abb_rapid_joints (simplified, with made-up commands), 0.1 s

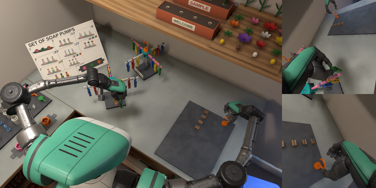R joints 105 61 -98 55 120 -58 -44, 641 -464 99, 0 1 -100, 87 50 0, 45, tips 15 17 124, 21 77 125, 4 77 125, -13 78 122, -28 80 109. L joints 123 57 -99 117 99 -55 5, 487 91 197, 2 2 -100, -57 82 0, 0, tips 15 -36 125, 16 -58 125, 7 -45 62, -10 -43 56, -22 -42 51. Torso joints 178. Base. Camera -103 -246 1181, 54 20 -82, 35 -94 0
T_ROB_R: MoveAbsJ [104.9,61.4,-98.1,55.1,119.7,-57.6,-44.4], v10, fine, tool0;
T_ROB_R: g_MoveTo 45.2;
T_ROB_R: Set_thumb [14.8,16.6,124.2];
T_ROB_R: Set_index [20.7,76.7,125.1];
T_ROB_R: Set_middle [4.0,76.9,125.1];
T_ROB_R: Set_ring [-12.5,77.7,121.8];
T_ROB_R: Set_little [-27.5,80.0,109.2];
T_ROB_L: MoveAbsJ [123.4,56.8,-99.5,117.0,99.2,-55.5,5.3], v10, fine, tool0;
T_ROB_L: g_MoveTo 0.2;
T_ROB_L: Set_thumb [15.0,-36.2,124.5];
T_ROB_L: Set_index [16.1,-57.7,125.1];
T_ROB_L: Set_middle [6.8,-45.0,62.3];
T_ROB_L: Set_ring [-10.1,-42.6,55.8];
T_ROB_L: Set_little [-21.9,-41.7,50.7];
Set_torso [178.2];
Set_base [0.0,0.0,0.0];

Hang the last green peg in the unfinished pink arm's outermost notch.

T_ROB_R: MoveAbsJ [104.3,61.3,-98.0,55.1,119.8,-57.0,-44.5], v30, fine, tool0;
T_ROB_R: g_MoveTo 45.5;
T_ROB_R: Set_thumb [14.9,17.0,124.3];
T_ROB_R: Set_index [20.7,76.8,125.1];
T_ROB_R: Set_middle [3.9,76.4,125.1];
T_ROB_R: Set_ring [-12.5,77.6,121.7];
T_ROB_R: Set_little [-27.4,79.6,109.3];
T_ROB_L: MoveAbsJ [123.0,57.1,-99.6,117.3,99.1,-55.3,5.0], v40, fine, tool0;
T_ROB_L: g_MoveTo 0.0;
T_ROB_L: Set_thumb [15.9,-47.8,120.2];
T_ROB_L: Set_index [17.6,-47.3,121.1];
T_ROB_L: Set_middle [6.8,-45.0,62.2];
T_ROB_L: Set_ring [-10.6,-42.0,56.2];
T_ROB_L: Set_little [-21.5,-41.5,51.5];
Set_base [-0.1,-0.1,0.0];
